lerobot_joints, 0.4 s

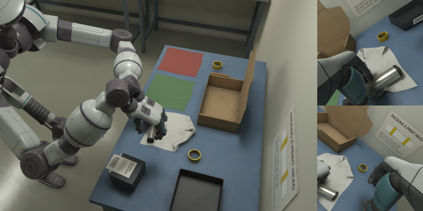R joints 91 26 -31 94 38 -102 25, 859 -171 1042, -6 -2 -100, 99 11 -6, 50, tips 21 23 153, 30 93 154, 5 93 155. L joints 102 27 -75 97 38 -87 74, 824 -2 879, 0 -1 -100, -99 -14 0, 32, tips 21 -30 153, 29 -82 155, 6 -82 155. Torso joints 385. Base. Camera 1096 -807 1939, -20 65 -74, 96 29 0
{"right_j1.pos": 91.2, "right_j2.pos": 25.8, "right_j3.pos": -31.1, "right_j4.pos": 93.7, "right_j5.pos": 38.1, "right_j6.pos": -102.0, "right_j7.pos": 25.1, "right_grip.pos": 42, "right_thumb_x.pos": 21.2, "right_thumb_y.pos": 22.8, "right_thumb_z.pos": 153.2, "right_index_x.pos": 29.9, "right_index_y.pos": 93.3, "right_index_z.pos": 154.5, "right_middle_x.pos": 5.4, "right_middle_y.pos": 93.2, "right_middle_z.pos": 154.8, "left_j1.pos": 102.0, "left_j2.pos": 26.7, "left_j3.pos": -75.1, "left_j4.pos": 97.2, "left_j5.pos": 38.4, "left_j6.pos": -87.0, "left_j7.pos": 73.7, "left_grip.pos": 27, "left_thumb_x.pos": 21.4, "left_thumb_y.pos": -29.8, "left_thumb_z.pos": 153.5, "left_index_x.pos": 29.4, "left_index_y.pos": -82.2, "left_index_z.pos": 154.9, "left_middle_x.pos": 6.1, "left_middle_y.pos": -82.4, "left_middle_z.pos": 154.9, "t1.pos": 384.7, "forward.pos": 0.0, "left.pos": 0.0, "turn_left.pos": 0.0}

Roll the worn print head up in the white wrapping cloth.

{"right_j1.pos": 91.2, "right_j2.pos": 25.9, "right_j3.pos": -31.1, "right_j4.pos": 93.8, "right_j5.pos": 38.1, "right_j6.pos": -102.0, "right_j7.pos": 25.1, "right_grip.pos": 42, "right_thumb_x.pos": 21.6, "right_thumb_y.pos": 22.5, "right_thumb_z.pos": 153.7, "right_index_x.pos": 29.9, "right_index_y.pos": 93.4, "right_index_z.pos": 154.4, "right_middle_x.pos": 5.4, "right_middle_y.pos": 92.6, "right_middle_z.pos": 154.8, "left_j1.pos": 102.0, "left_j2.pos": 26.8, "left_j3.pos": -75.1, "left_j4.pos": 97.3, "left_j5.pos": 38.4, "left_j6.pos": -87.1, "left_j7.pos": 73.7, "left_grip.pos": 12, "left_thumb_x.pos": 23.4, "left_thumb_y.pos": -53.8, "left_thumb_z.pos": 146.8, "left_index_x.pos": 29.5, "left_index_y.pos": -66.4, "left_index_z.pos": 150.0, "left_middle_x.pos": 6.0, "left_middle_y.pos": -72.7, "left_middle_z.pos": 151.4, "t1.pos": 384.7, "forward.pos": 0.1, "left.pos": 0.1, "turn_left.pos": 0.0}
